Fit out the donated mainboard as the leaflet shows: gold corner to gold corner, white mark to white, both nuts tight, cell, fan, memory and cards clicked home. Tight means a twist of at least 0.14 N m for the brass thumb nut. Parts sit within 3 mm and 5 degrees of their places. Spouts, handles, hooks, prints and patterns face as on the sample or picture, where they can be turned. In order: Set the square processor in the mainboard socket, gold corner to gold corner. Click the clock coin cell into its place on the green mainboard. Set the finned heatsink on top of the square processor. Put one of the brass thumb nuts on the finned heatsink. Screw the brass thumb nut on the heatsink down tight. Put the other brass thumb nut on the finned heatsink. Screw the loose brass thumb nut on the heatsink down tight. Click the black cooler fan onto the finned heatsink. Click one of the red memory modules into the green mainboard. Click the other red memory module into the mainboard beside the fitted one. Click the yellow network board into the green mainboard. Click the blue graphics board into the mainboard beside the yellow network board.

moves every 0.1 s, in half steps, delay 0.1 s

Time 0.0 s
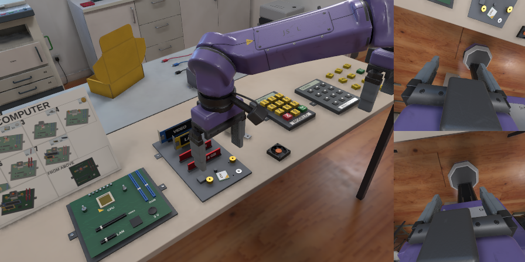C538 R598602398500600500579500562094e673546436 L503609366500600500579500562094e585540352

hold
B500500505
B500500518
L499500498 B500500536
B500500552
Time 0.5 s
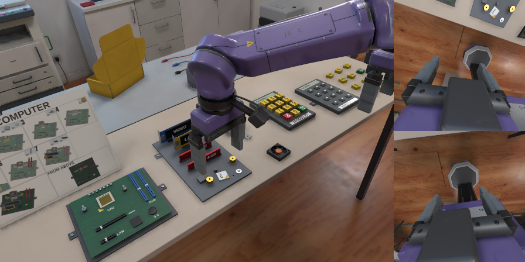C538 R597602397500600500577500564094e672546437 L503609362500600500577500564094e585540351

R496500495 B500500563
L498500494 B500500569
B500500568
B500500562
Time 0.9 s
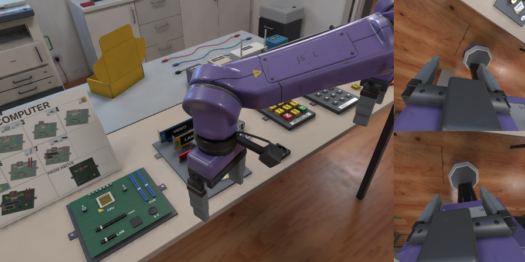C538 R588602386500600500564500577094e655546439 L502609334500600500564500577094e584540340

B500500551
B500500536
L501500504 B500500518
R501500504 B505500505
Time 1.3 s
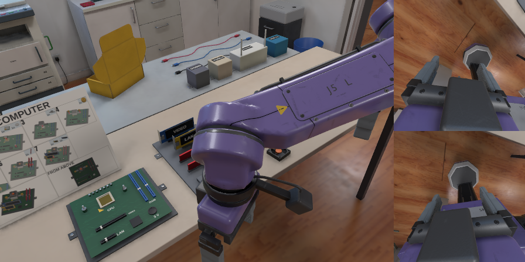C538 R583602377500600500553500585094e640546439 L505609314500600500553500585094e586540330

L500500506 B517500499
L498500507 B533500498
B546500498
B555500498
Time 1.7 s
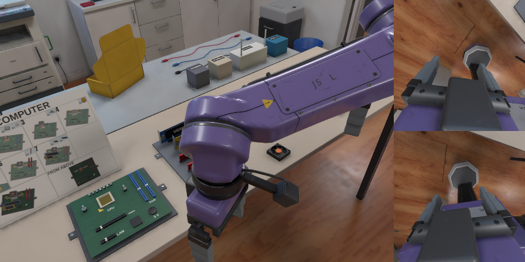C538 R579602380499600500553500585094e634546443 L501608317499600500553500585094e580540333

R493502504 B560500498
B559500498
B553500498
B542500499
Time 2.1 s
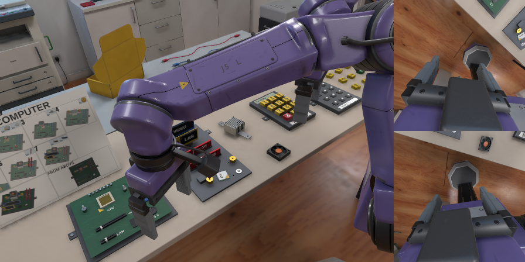C538 R554602396500600500553500585094e614546456 L476609334500600500553500585094e560540346

B528500499
B513500499
B503500493
B499500482
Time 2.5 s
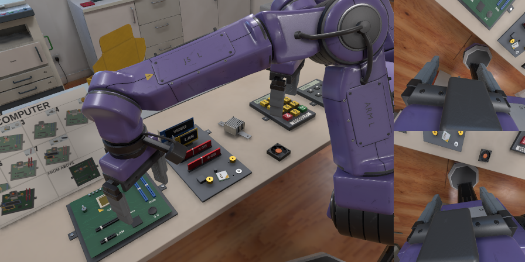C538 R545603402501600500553500584094e604546463 L466609340501600500553500585094e549540353

B499500466
L497500505 B500500452
R496502507 L496502507 B500500440
L498500507 B500500432
